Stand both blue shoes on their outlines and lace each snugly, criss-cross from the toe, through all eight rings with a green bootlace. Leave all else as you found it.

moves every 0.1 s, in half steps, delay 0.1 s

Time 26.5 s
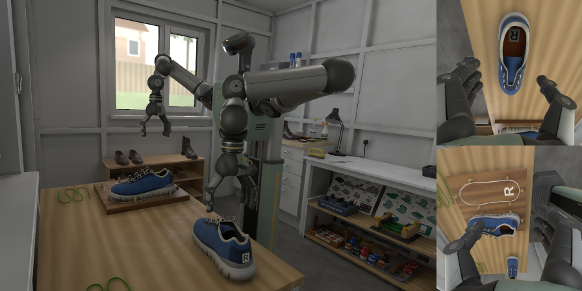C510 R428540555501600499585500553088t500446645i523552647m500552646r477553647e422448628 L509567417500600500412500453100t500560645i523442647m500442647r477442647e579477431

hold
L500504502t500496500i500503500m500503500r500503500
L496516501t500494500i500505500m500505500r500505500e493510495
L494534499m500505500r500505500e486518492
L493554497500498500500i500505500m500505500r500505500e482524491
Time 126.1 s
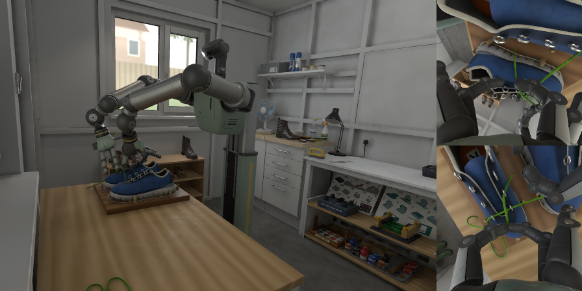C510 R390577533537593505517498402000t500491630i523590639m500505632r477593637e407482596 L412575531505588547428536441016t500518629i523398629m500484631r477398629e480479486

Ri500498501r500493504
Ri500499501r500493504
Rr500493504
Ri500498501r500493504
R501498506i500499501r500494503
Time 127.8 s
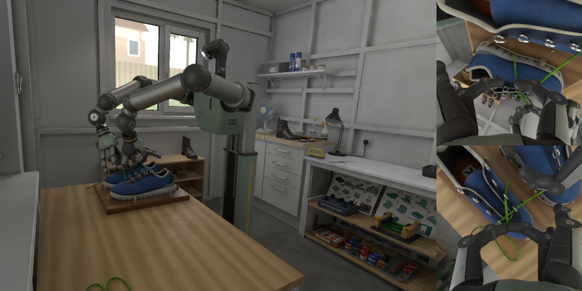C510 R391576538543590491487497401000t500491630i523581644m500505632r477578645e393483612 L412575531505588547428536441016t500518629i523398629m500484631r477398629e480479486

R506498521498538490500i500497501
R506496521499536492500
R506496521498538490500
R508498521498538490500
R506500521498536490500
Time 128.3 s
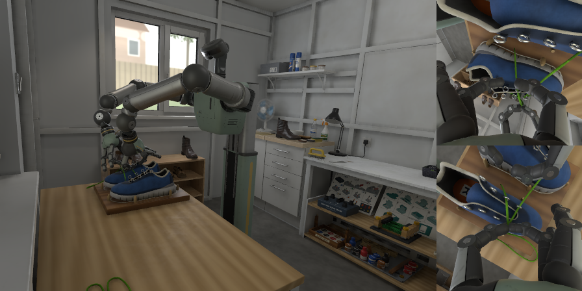C510 R392576542545586474453498412000t500491630i523578645m500505632r477578645e384488632 L412575531505588547428536441016t500518629i523398629m500484631r477398629e480479486

R506502521496536491500
R507506517497530492500
R506512511499516496500
R503514504500506498500
hold
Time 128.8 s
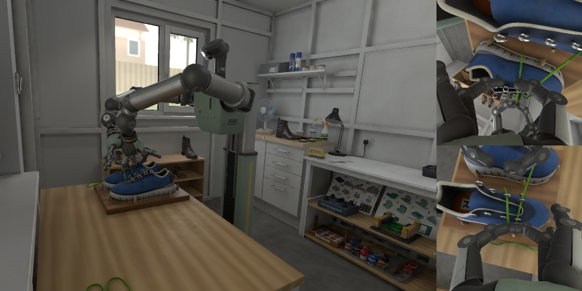C510 R393578546542583462432501426000t500491630i523578645m500505632r477578645e381495644 L412574531505588547428536441016t500518629i523398629m500484631r477398629e480479486

hold
hold
hold
hold
hold
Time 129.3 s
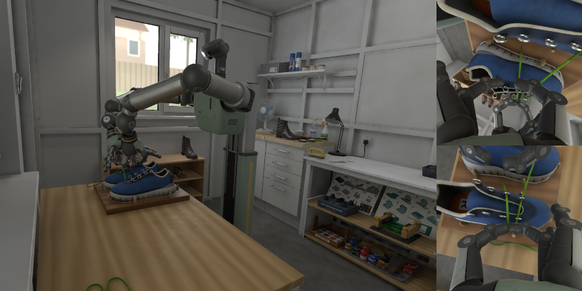C510 R393579546542582462432501427000t500491630i523578645m500505632r477578645e381495645 L412575531505588547428536441016t500518629i523398629m500484631r477398629e480479486

R502498500
hold
R502498500
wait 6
L491506506504500501500
L481514507506500501500
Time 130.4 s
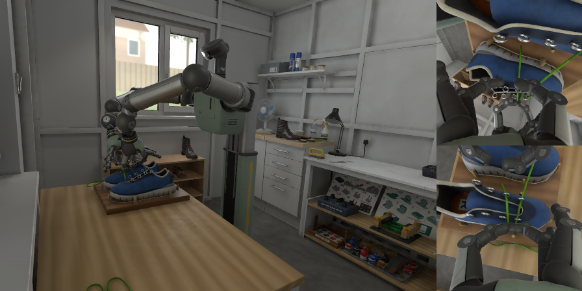C510 R393579545542582462432501426000t500491630i523578645m500505632r477578645e381495644 L412575531505588547428536441016t500518629i523398629m500484631r477398629e479480486

L472520511511500502500
L468524514513500502500t500499500m500502500
L479522516509500503500t500499499m500503499
L491518516t500497498i500504503m500506497r500504503
L500510510t500500499i500499500m500501500r500499500
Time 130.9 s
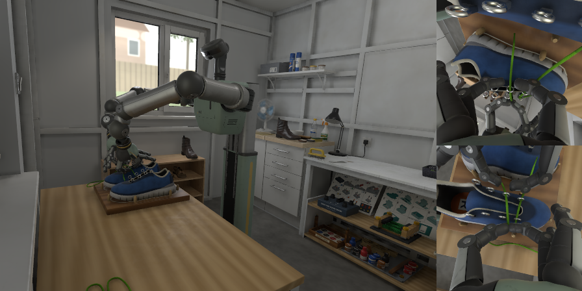C510 R393579545542582462432501426000t500491630i523578645m500505632r477578645e381495644 L405580535504584555427540444014t500517629i523398629m500486630r477398629e474486489

Lt500499501m500499501
Lt500500501
Lm500501501r500499499
Lt500496500m500505500
Lt500495500
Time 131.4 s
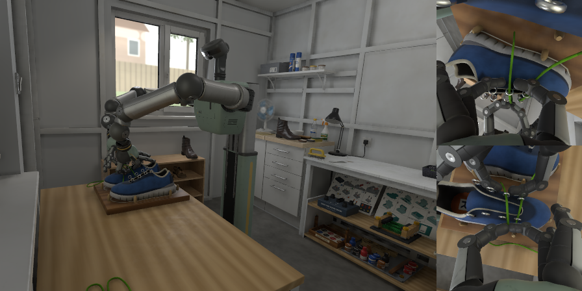C510 R393579545542582462432501426000t500491630i523578645m500505632r477578645e381495644 L405582535503584554427539444009t500515629i523397629m500489631r477398629e474487489

Lt500495500m500505500
Lt500496500m500505500
Lt500496500m500505500
Lt500496500m500505500
Lt500495500m500506500
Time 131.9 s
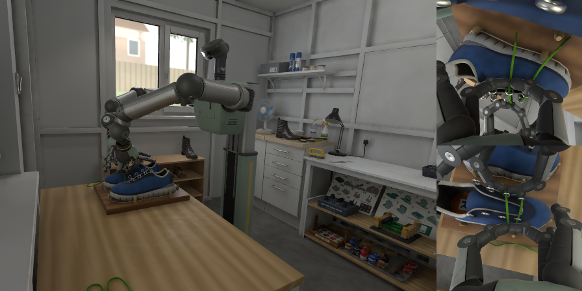C510 R393579545542582462432501426000t500491630i523578645m500505632r477578645e381495644 L405581535503584554427539444000t500511630i523397629m500494632r477398629e474487489

Lt500495499m500506499
Lt500498498m500504497
Lt500495496i500503503m500509494r500503502
Lt500493495i500506505m500512492r500505505
Lt500494496m500510494r500506505
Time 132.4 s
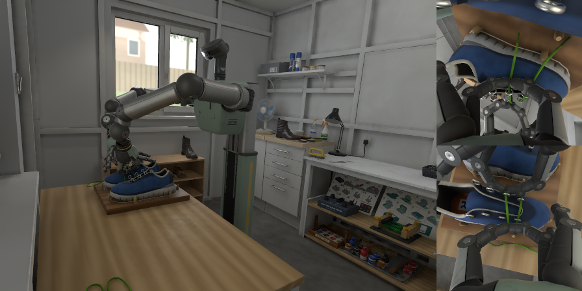C510 R393579545542582462432501426000t500491630i523578645m500505632r477578645e381495644 L405582535503584554427539444000t500510630i523401632m500494632r477400631e474487489

Li500506505r500506505
Li500506505r500506505
Li500507505r500507505
Lr500507505
Li500505504r500507504
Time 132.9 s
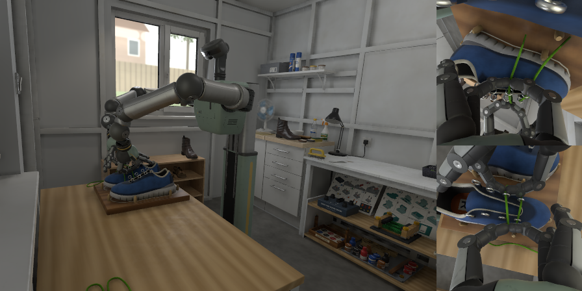C510 R393579545542582462432501426000t500491630i523578645m500505632r477578645e381495644 L405582535503584554427539444000t500510630i523409639m500494632r477409638e474487489

Li500506504r500507504
Li500506504m500510494r500507504
Li500503502r500507504
Lr500506503
hold
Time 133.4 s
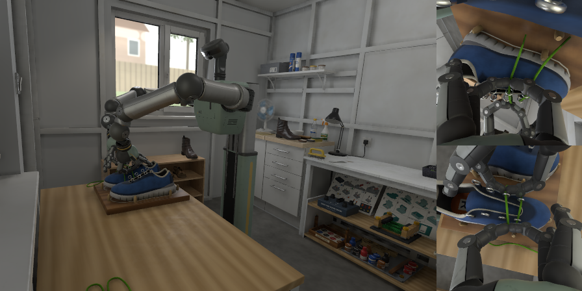C510 R393579545542582462432501426000t500491630i523578645m500505632r477578645e381495644 L405581535503584554427539444000t500510630i523414642m500494632r477418644e474487489

Lr500503501
Lr500503501
Li500499499m500509494r500500499
Lt500499497i500493495m500502496r500490495
L502496502t500505498i500491494m500494498r500483490
Lt500507499i500486489m500490499r500481488
Lt500508500i500490492m500490500r500485489
Lt500505501i500493493r500489492
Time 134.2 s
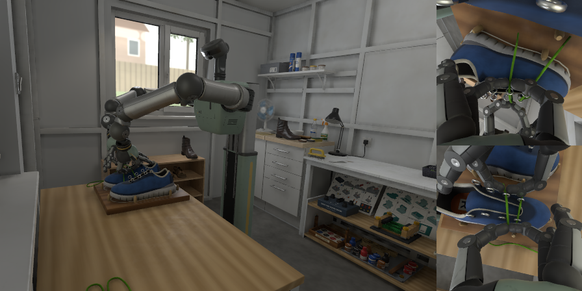C510 R393579545542582462432501426000t500491630i523578645m500505632r477578645e381495644 L405581535503584554427539444008t500514628i523403634m500488630r477406635e474486489

Li500493494m500497500r500495496
Lm500499500r500497498
R502500502503500504500 L504496497498500498500i500496496
R502502502508500509500 L509492492491500497500i500498498
R504502499515500516500 L516484485483502497500
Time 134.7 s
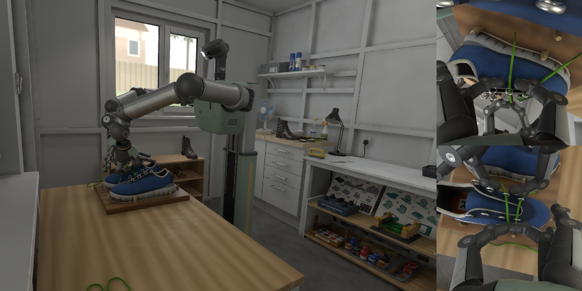C510 R393579545540584463432501427000t500491630i523578645m500505632r477578645e381494643 L405581535504585553427539443016t500518629i523398630m500484630r477397629e474485489

R506504499520500521500e510470452 L522480478475504496500t500499500
R506504499520500521500 L524478477473504495500e489452520
R504504499518500519500 L521482480477502494500
R502502500511500514500 L512486488483502497500
R502502502505500505500 L507494495
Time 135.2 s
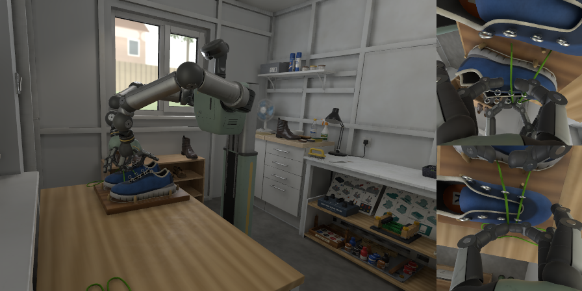C510 R393581545524594478432500427000t500491630i523578645m500505632r477578645e384488632 L411576529509594534427529438016t500517629i523397629m500484630r477397629e473475492

hold
hold
hold
hold
hold
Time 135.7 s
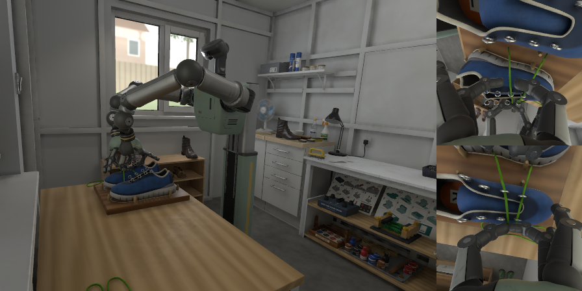C510 R393581545524595479432501427000t500491630i523578645m500505632r477578645e384487632 L411576528509594533427529438016t500517629i523397629m500484630r477397629e473474492

hold
hold
L494500509508500497500
L487504517515502491500
L478510522522502486500
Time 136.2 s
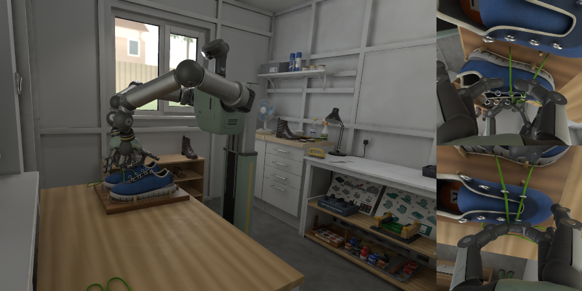C510 R393581545524595479432501427000t500491630i523578645m500505632r477578645e384488632 L409577530512592538428534440015t500517629i523397629m500484630r477397629e471476494

L474512527526502485500t500499500m500502500
L484514525521502490500t500499499i500501501m500502499
L495516519511500496500t500497498i500504504m500505497r500503502
L504510509t500500499i500501500m500501500r500501500
L505502503500500500500t500498499i500501501m500503499r500501500
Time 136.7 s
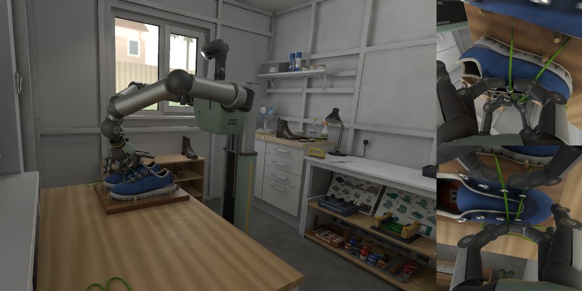C510 R393581545524595479432501427000t500491630i523578645m500505632r477578645e384487632 L405580535520584551431549447011t500516628i523399630m500487629r477399631e463484499

Lt500497499i500504503m500505499r500505504
Lt500500501i500498498m500500501r500498499
Lt500497499i500501501m500504499r500500501
Lt500499501i500496497m500500502r500496497
Lt500496501m500503501
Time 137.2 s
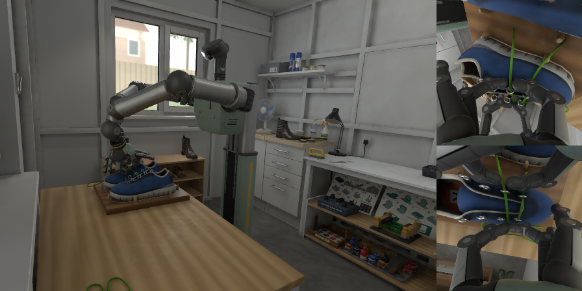C510 R393581545524595479432501427000t500491630i523578645m500505632r477578645e384488632 L405580535520584551430549447007t500514628i523399631m500490629r477399630e463484500

Lt500496501m500503501
Lt500496501m500504501
Lt500496500m500505500
Lt500496500m500505500
Lt500495500m500505500
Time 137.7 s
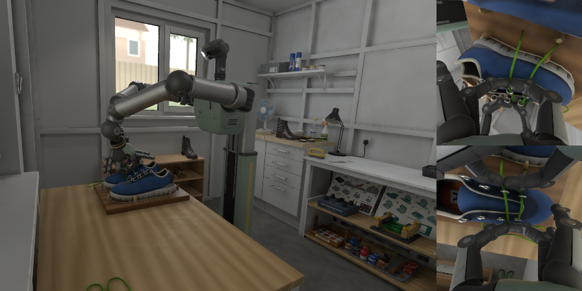C510 R393581545524595479432501427000t500491630i523578645m500505632r477578645e384488632 L405580535520584551430549447000t500510629i523397629m500493631r477397629e463484500

Lm500506499
Lt500497498m500505497
Lt500493495i500503502m500511493r500503502
Lt500490492i500506505m500516488r500506505
Lt500489492i500508507m500517488r500507505
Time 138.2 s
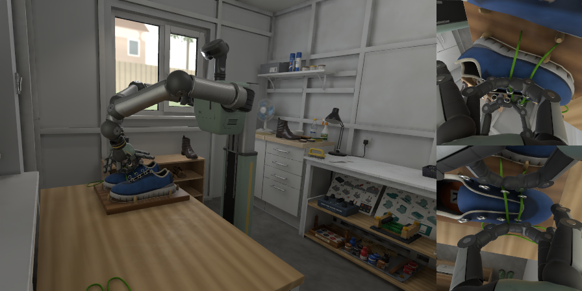C510 R393581545524595479432501427000t500491630i523578645m500505632r477578645e384488632 L405580535520584551430549447000t500509630i523402633m500494632r477400632e463484500

Li500507505r500506505
Li500505503r500506505
Li500504503r500507505
Li500506504
Li500507504r500506504
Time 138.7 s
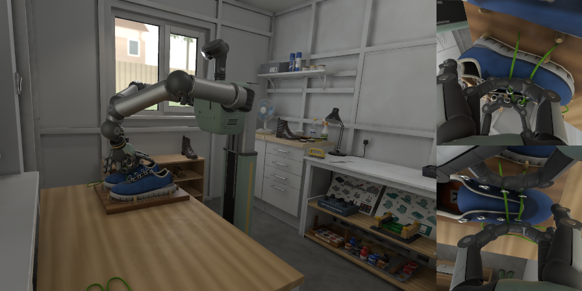C510 R393581545524595479432501427000t500491630i523578645m500505632r477578645e384488632 L405580535520584551430549447000t500509630i523409639m500494632r477409638e463484500

Li500503502r500507504
Li500502501r500507504
Li500502501r500505503
Li500502501r500504502
Li500502501
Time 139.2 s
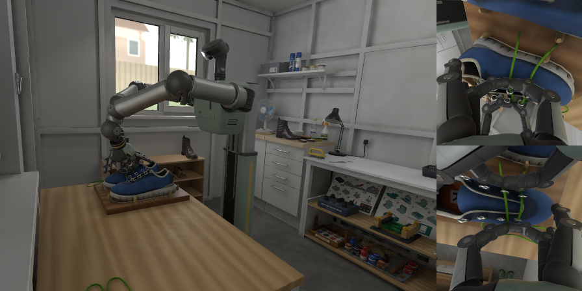C510 R393581545524595479432501427000t500491630i523578645m500505632r477578645e384488632 L405580535520584551430549447000t500509630i523416643m500494632r477417643e463484500

Li500502501
Lr500502501
hold
R500496502498500498500t500509493i500502499m500486489r500502499 Li500502501
R500494500493500493500t500502496i500511494m500495494r500511494 Lr500501500
R498492500485500486500t500495498i500516491m500506497r500518490 L504494501498498500500
R496490501480500479500t500492499i500519488m500510499r500518489 L504484501495492505500r500501500
